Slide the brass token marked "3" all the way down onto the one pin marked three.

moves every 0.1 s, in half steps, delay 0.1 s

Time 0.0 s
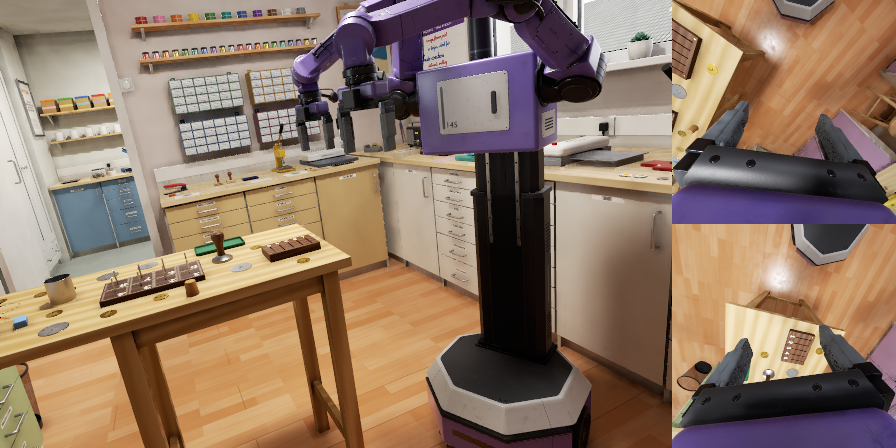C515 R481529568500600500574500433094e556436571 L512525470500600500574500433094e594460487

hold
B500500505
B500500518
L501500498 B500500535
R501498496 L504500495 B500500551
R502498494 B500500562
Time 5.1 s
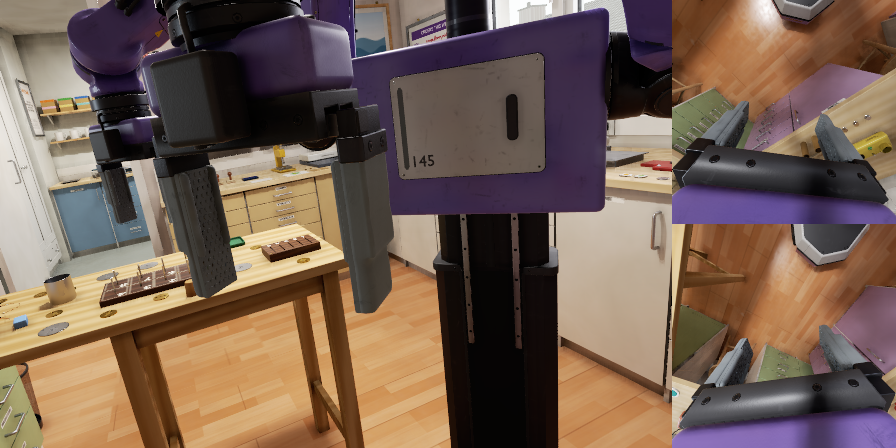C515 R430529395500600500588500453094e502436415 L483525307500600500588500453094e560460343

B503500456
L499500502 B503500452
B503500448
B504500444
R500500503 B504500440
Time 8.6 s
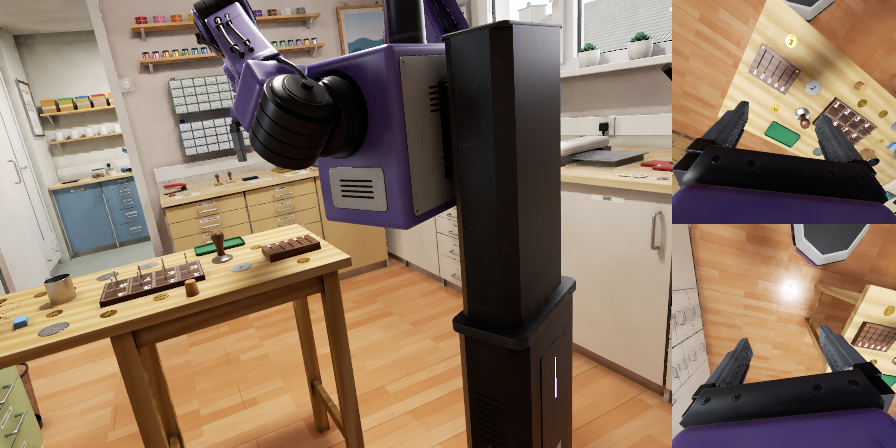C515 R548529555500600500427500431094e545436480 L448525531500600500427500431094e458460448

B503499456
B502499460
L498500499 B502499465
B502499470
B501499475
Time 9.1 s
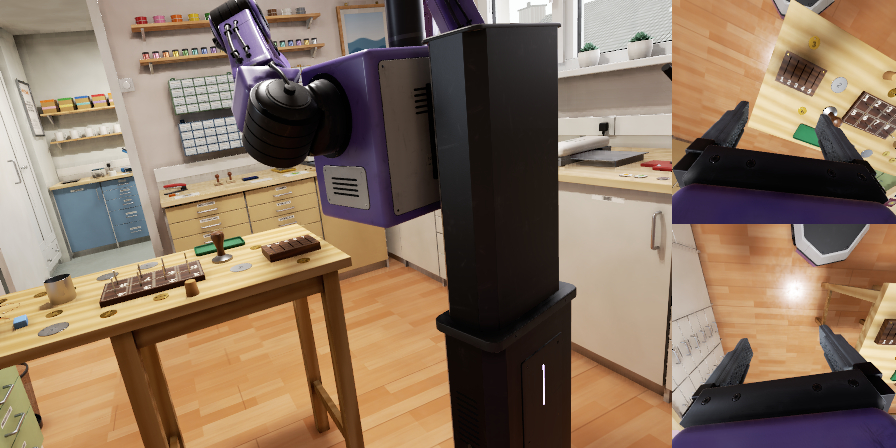C515 R566529553500600500418500442094e551436480 L463525544500600500418500442094e461460461

R497498500 B501499480
B501499485
R497500500 L498500499 B500499490
hold
R498500499
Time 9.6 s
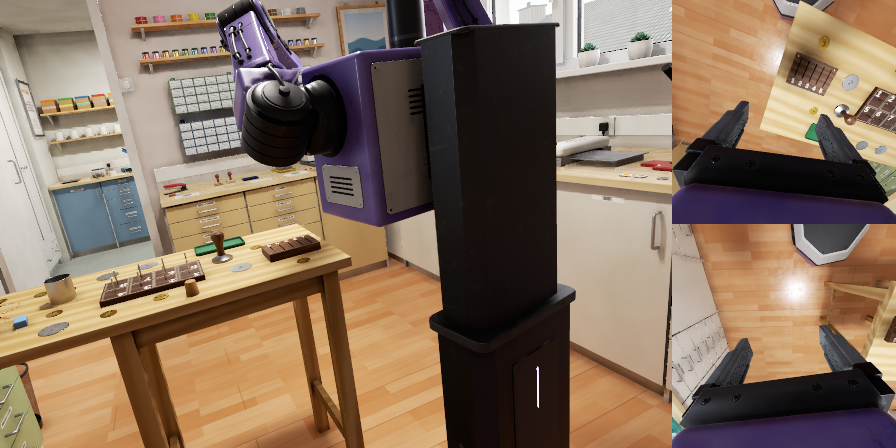C515 R571529552500600500416500446094e554436479 L469525548500600500416500446094e462460465

hold
hold
hold
L511506483500484500494 B500500500
L525512464500466500489
L536524439500450500500
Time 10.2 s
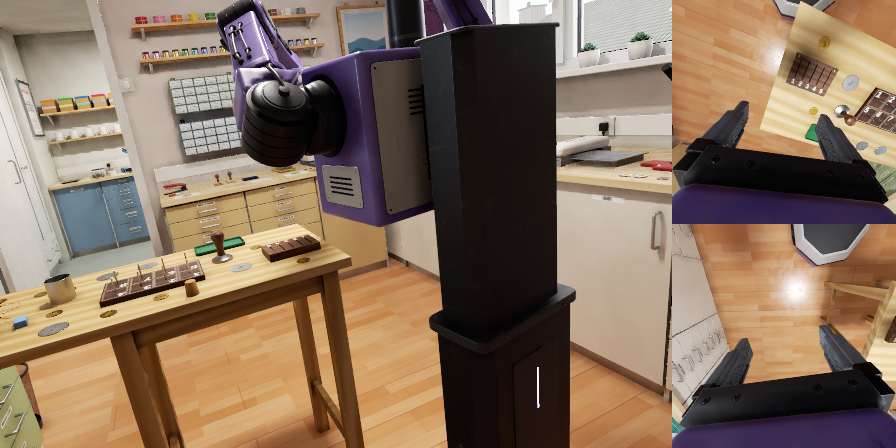C515 R571529552500600500416500446094e554436479 L471527545500600500421500439083e463457462

L541534420500442500494
L533552405500436500500
L521566400500436500494
L505580405498436499500e514466459
L491588411498436499494e498482475
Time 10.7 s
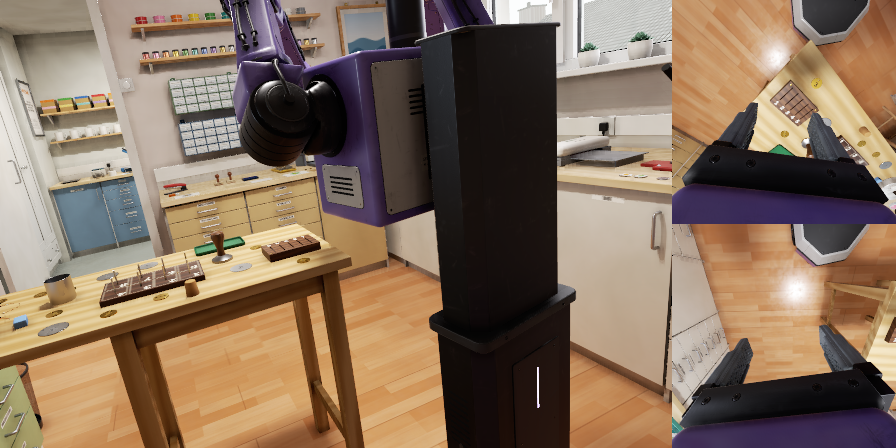C515 R571529552500600500416500446094e554436479 L477538526500600501456501410071e470445450

L478598424498436499500e498496493
L468604436500436500494e505506510
L462610449500438500500e495520527
L461612462500438500495e491534542
L462614473500436500500e495546553
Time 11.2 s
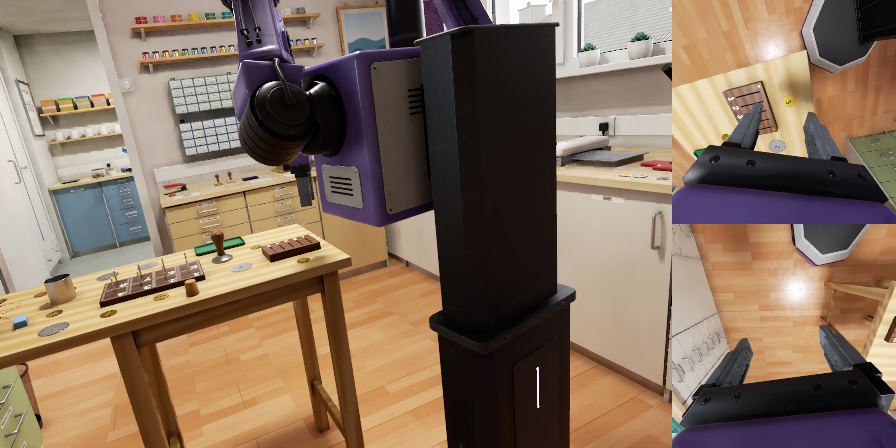C515 R571529552500600500416500446094e554436479 L471562511500600500507500400054e469447454

L466610484500436500494e492554556
L474598494500436500500e492554553
L483582499500438500500e491550545
L490560499502448501500e499540533
L496542499502462501500
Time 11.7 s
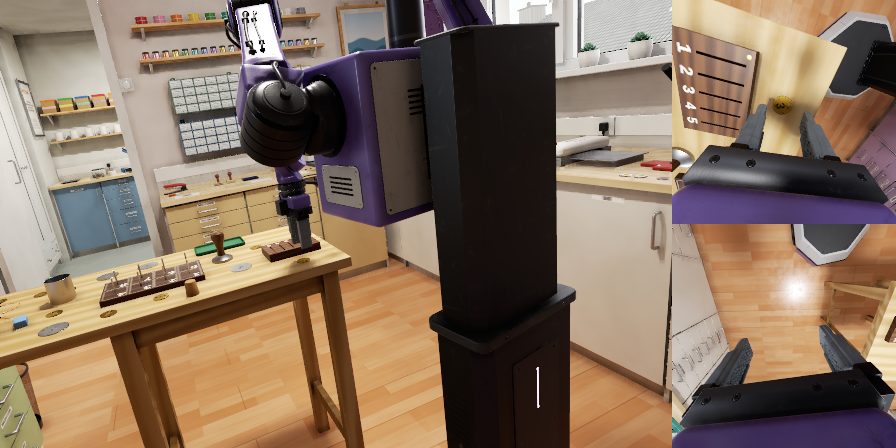C515 R571529552500600500416500446094e554436479 L464585508500600500556499417048e467459465

L500522500502478501500
L502510501500490500500
hold
L500502500
hold
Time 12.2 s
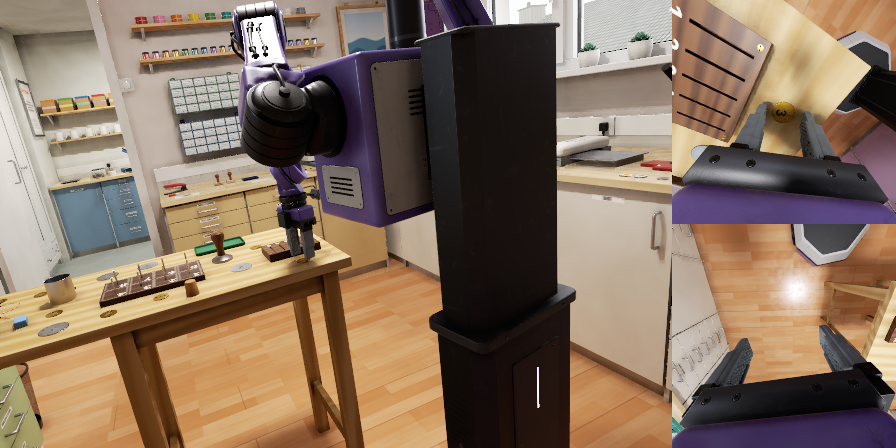C515 R571529552500600500416500446094e554436479 L464590508500600500567500426048e468461467

hold
hold
L500502500500498500500
L500506500
L499510502500496500500e493508505
L499512502e488510505
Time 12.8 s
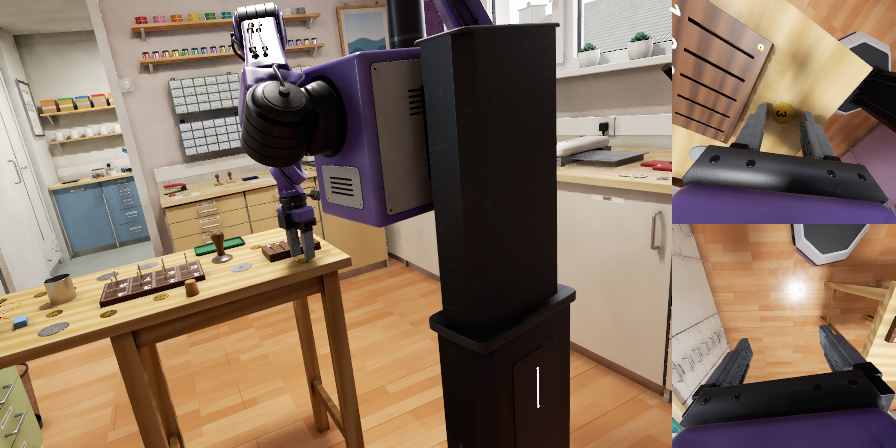C515 R571529552500600500416500446094e554436479 L464591508500600500568500427048e468462467

L499512502500498500500e490508505
L500510500e496506505
L500508500e499506504
L500508500e499506504
L500500500
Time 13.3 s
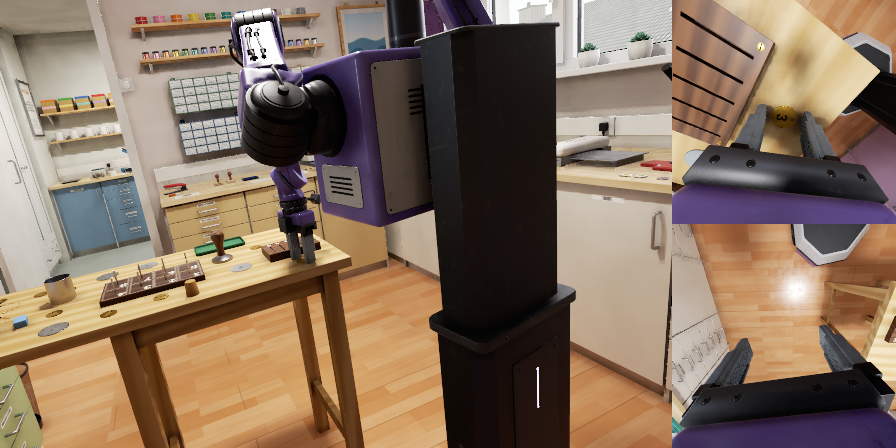C515 R571529552500600500416500446094e554436479 L464593508500600500569500427048e466464468

hold
hold
hold
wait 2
L500500500500500500460
L500500500500498500460
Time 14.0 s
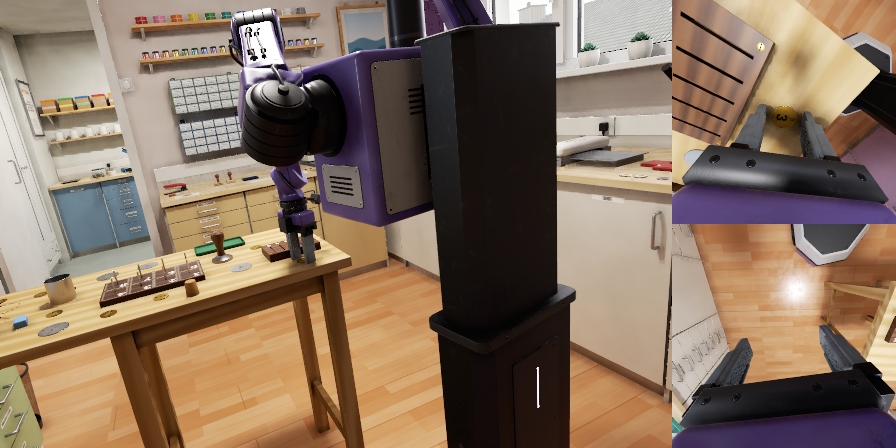C515 R571529552500600500416500446094e554436479 L464593508500600500569500427048e466464468

L500500500500498500460
L500500500500500500490
L500498500500500500490
L500488500500500500490
L497474497
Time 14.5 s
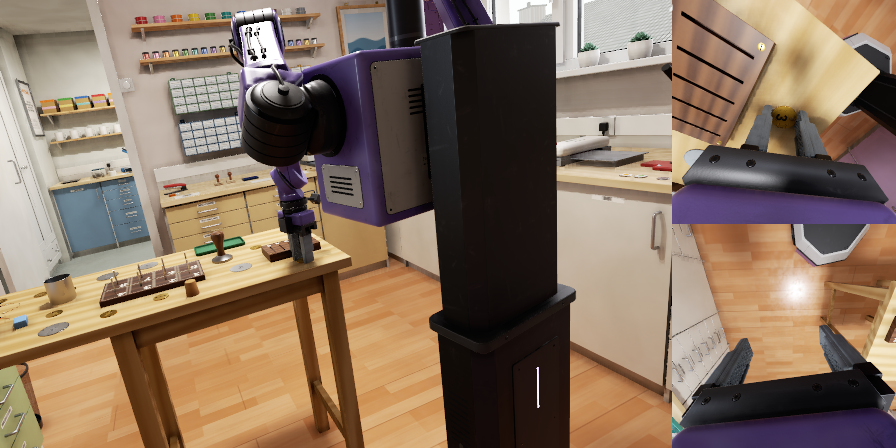C515 R571529552500600500416500446094e554436479 L464592508500600500569500428034e467463468

L481458489
L461448478
L432450466
L407456458
L388466456
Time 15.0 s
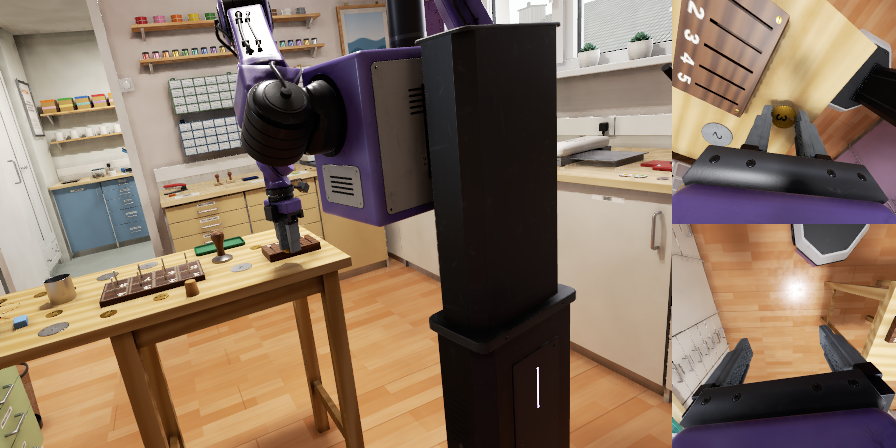C515 R571529552500600500416500446094e554436479 L453581503500600500569500428034e460455459

L381474458e426484451
L378480462e425494452
L378482465e429500453
L375484471
L376486474
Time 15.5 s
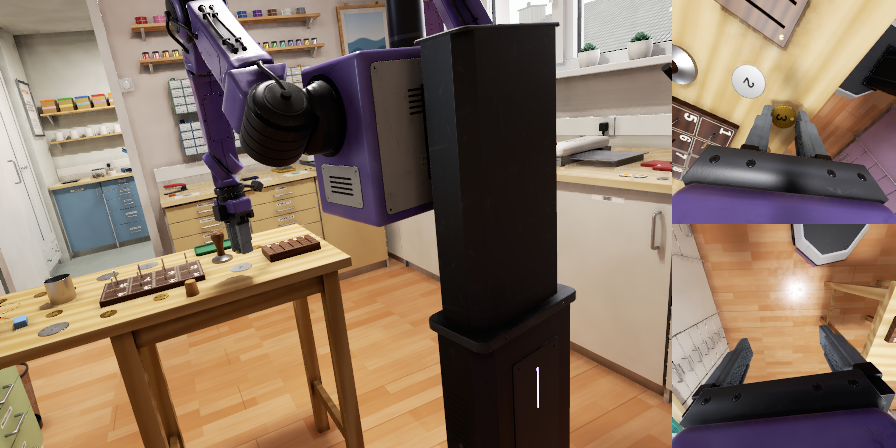C515 R571529552500600500416500446094e554436479 L424576494501600500569500428034e442453448

L373488479
L372490484
L371492488e441536471
L373494492e443542475
L372496497
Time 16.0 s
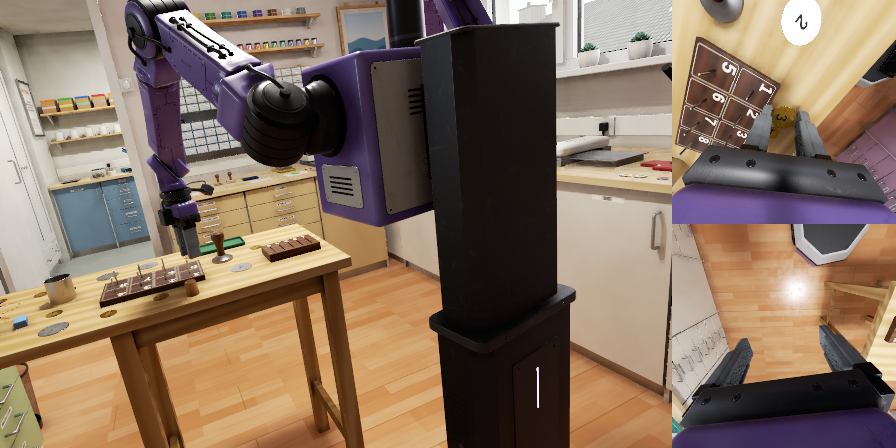C515 R571529552500600500416500446094e554436479 L394574490501600500569499428034e428460440

L372498502
L383500506
L397502510
L422508512
L444512510
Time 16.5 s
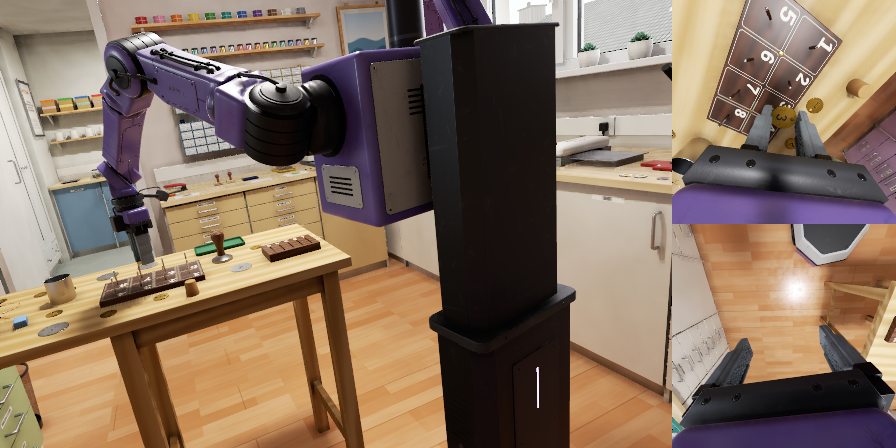C515 R571529552500600500416500446094e554436479 L368574491501600499569499428034e418475441

L468514510
L486514507
L497510503
L502506501
hold
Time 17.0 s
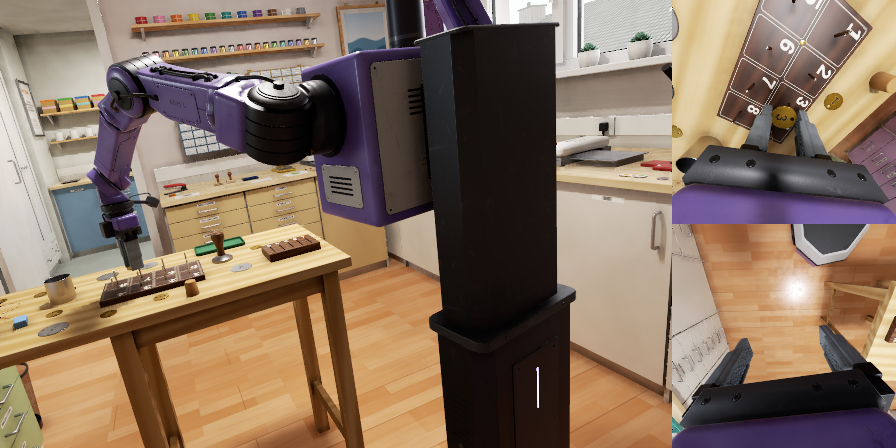C515 R571529552500600500416500446094e554436479 L363577492500600500569500428034e417480443

hold
hold
L499502502
L497506503
L499508504
L500510503
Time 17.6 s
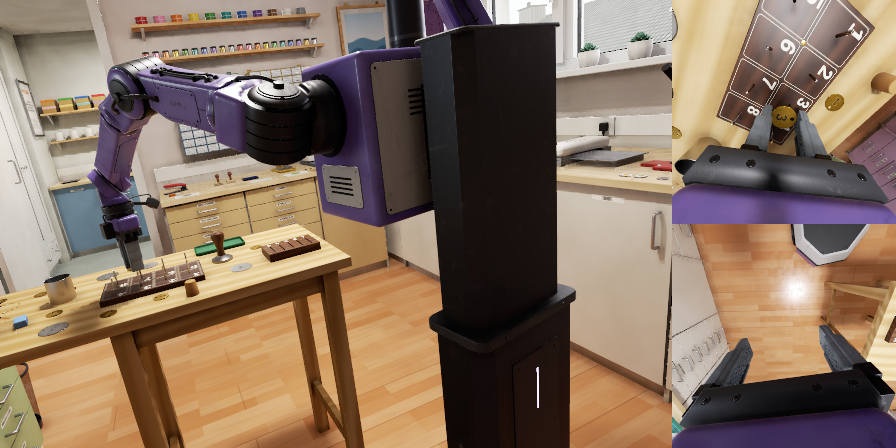C515 R571529552500600500416500446094e554436479 L363578493500600500569500428034e417481443

L499508502
L500508500
L500510500
L500512500
L500512500
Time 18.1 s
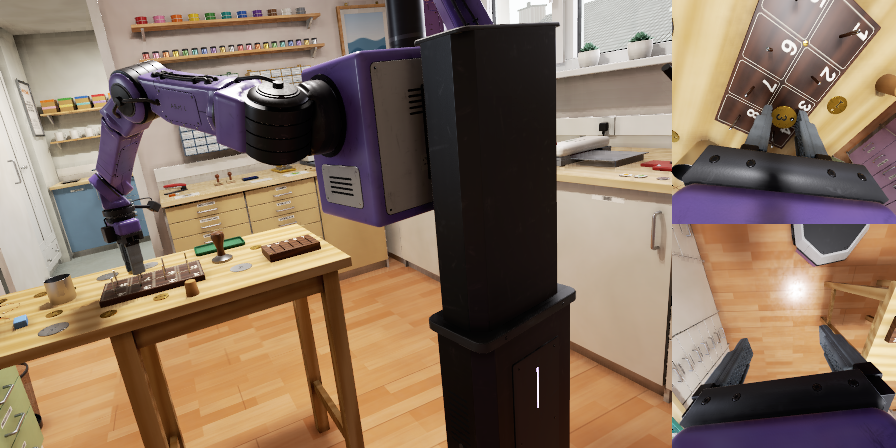C515 R571529552500600500416500446094e554436479 L363581493500600500569500428034e417483444

L500512500
L500512500
L500512500
L500512500
L501512498
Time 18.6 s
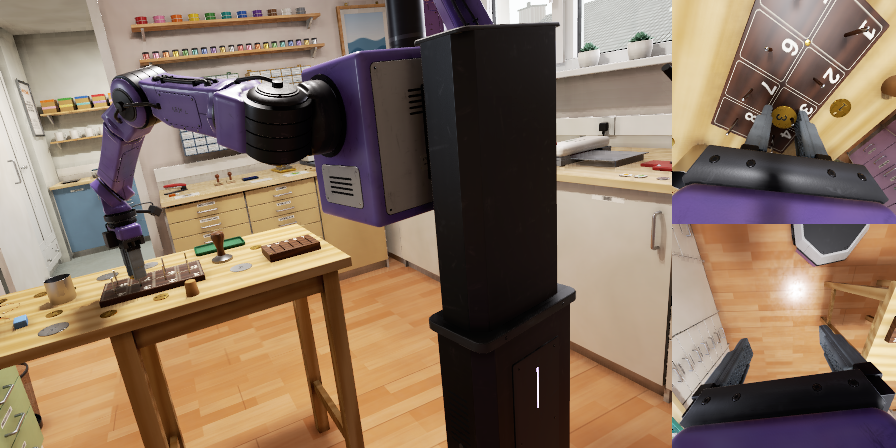C515 R571529552500600500416500446094e554436479 L363584493500600500569500428034e416485444

L501512498
L500512500
L500514500
L500514500
L500512500
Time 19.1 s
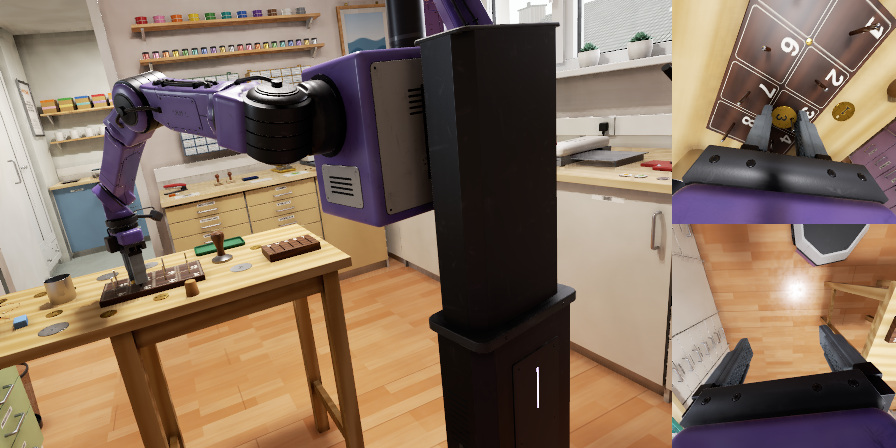C515 R571529552500600500416500446094e554436479 L363587493500600500569500428034e416487445

L500512500
L500512500
L500510500
L500506500
L500504500
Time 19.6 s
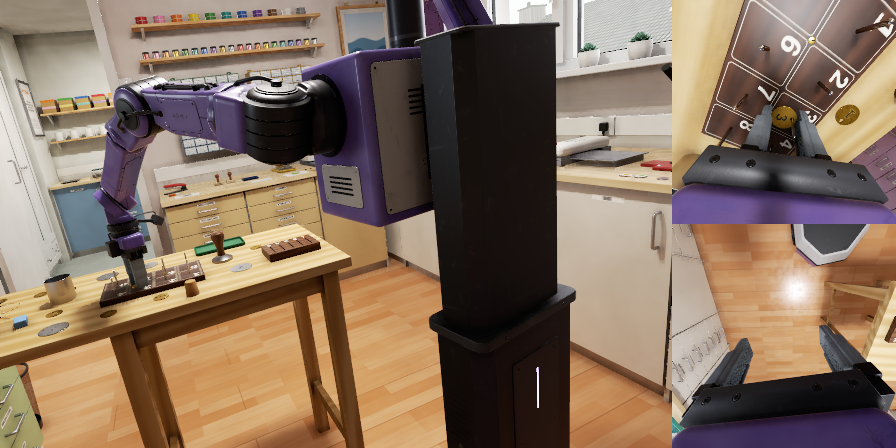C515 R571529552500600500416500446094e554436479 L363589493500600500569500428034e416489446

hold
hold
L500500500
hold
hold
hold
L500500500500500500510
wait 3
L500498500
L500488500
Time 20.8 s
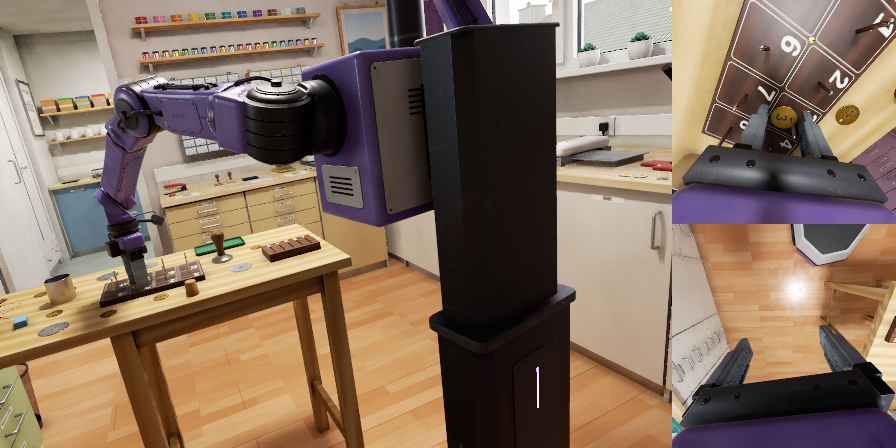C515 R571529552500600500416500446094e554436479 L363589493500600500569500428044e416489445

L500472500
L501448498
L501426498
L503412500
L502410501
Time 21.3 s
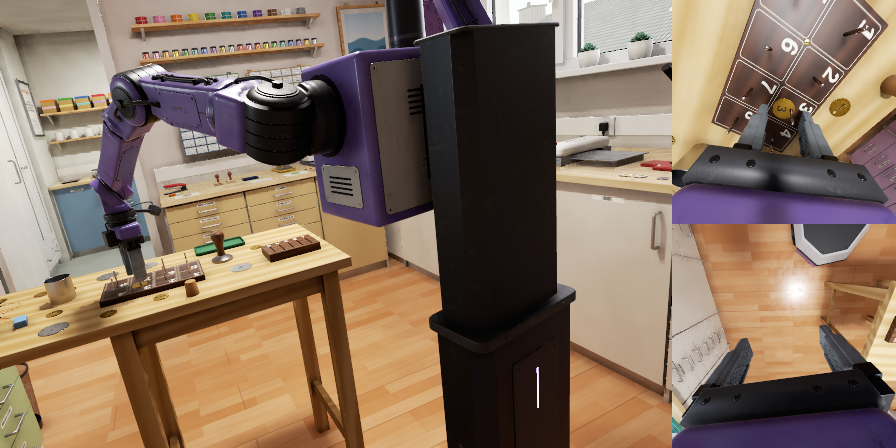C515 R571529552500600500416500446094e554436479 L363578493500600500569500428044e417480443

L500420500
L500436500
L500458500
L500476500
hold
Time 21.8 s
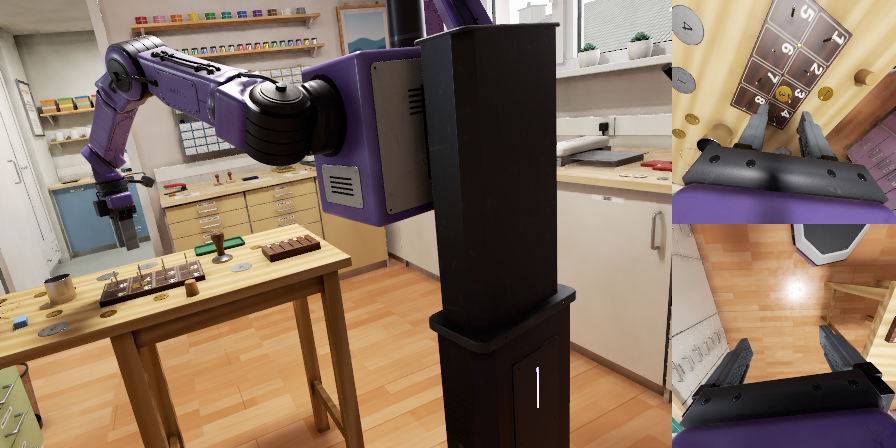C515 R571529552500600500416500446094e554436479 L363563493500600500569500428044e419473441

hold
L500500500
hold
hold
hold
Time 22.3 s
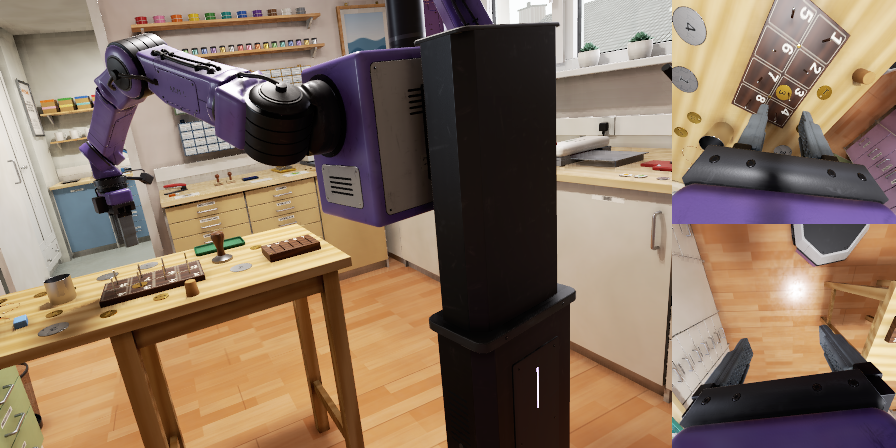C515 R571529552500600500416500446094e554436479 L363562493500600500569500428044e420473441

hold
hold
hold
hold
hold
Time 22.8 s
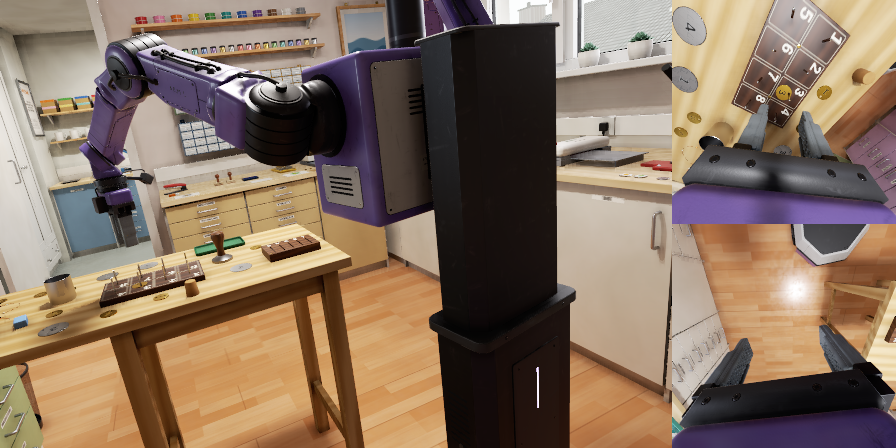C515 R571529552500600500416500446094e554436479 L363562493500600500569500428044e420473441

done
